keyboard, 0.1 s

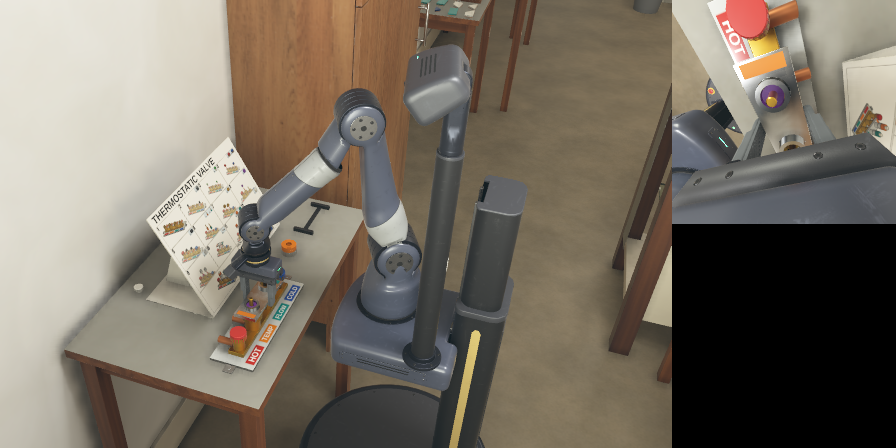R -157 1140 1250, 1 100 1, -94 0 33, 55. Base. Camera 1218, 2 59 81, 100 -3 0

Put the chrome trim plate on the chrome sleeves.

> x10
